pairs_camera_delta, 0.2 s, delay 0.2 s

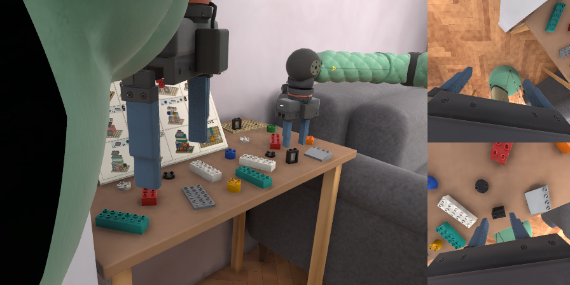R 226 -3 944, -3 94 33, 89 -13 44, 46. L -36 6 331, -2 94 34, 30 -32 90, 110. Base. Camera 1113, 3 -94 -34

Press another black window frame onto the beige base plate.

R: position x=-1 y=+38 z=+13 rotation rx=+0.0 ry=+0.0 rz=-0.1 | L: position x=+0 y=+0 z=+1 | base forward=+0 left=+0 turn_left=+0.0
